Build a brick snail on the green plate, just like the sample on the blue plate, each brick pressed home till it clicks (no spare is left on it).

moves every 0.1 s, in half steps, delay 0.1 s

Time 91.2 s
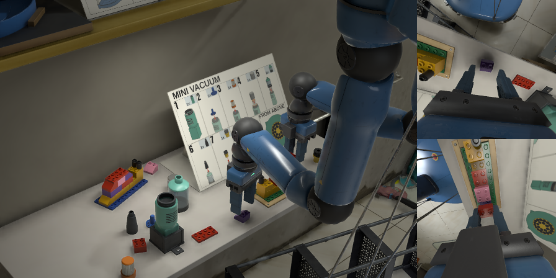C533 R570767638500600500434500575030e642716604 L531778594500600500439500421049e572716525

R498518496 L500524500
R498512496 L500512500
R500508498
R500506500
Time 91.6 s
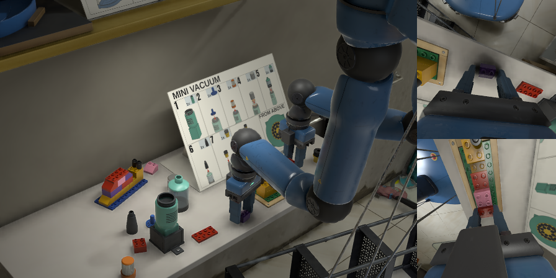C533 R570771638500600500434500575030e642716604 L531784594500600500439500421049e572716526

R500506500
R500504500
hold
hold
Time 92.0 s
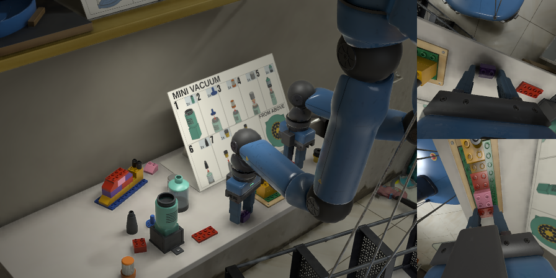C533 R570772638500600500434500575030e642716604 L531784594500600500439500421049e572716526

R500510500
R500516500
R500522500
R500524500 L500500500
R500528500
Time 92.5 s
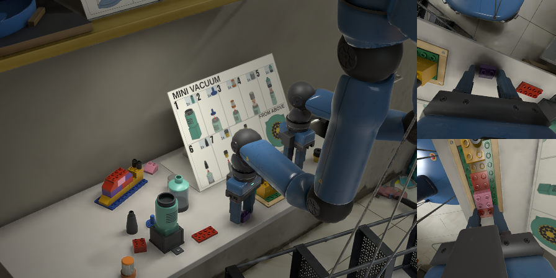C533 R570773638500600500434500575030e642716604 L531784594500600500439500421049e572716526

L498500502500500500500
hold
hold
R500514500500500500514 L496502502500500500469
R500502500
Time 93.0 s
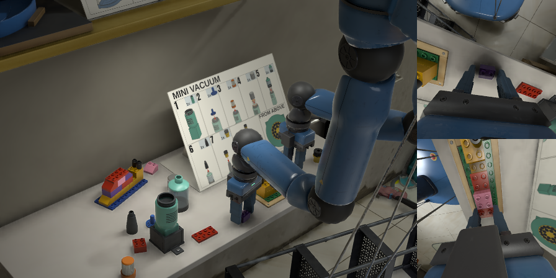C533 R570773638500600500434500575030e642716604 L532784594500600500439500421049e572716526

R500500500 L498500502
hold
R500498500
hold
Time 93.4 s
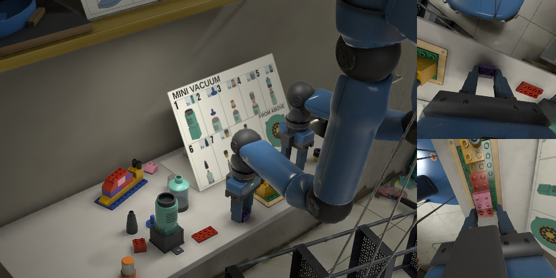C533 R569773638500600500434500575044e642716604 L531784594500600500439500420031e572716526

hold
R500500500
hold
hold
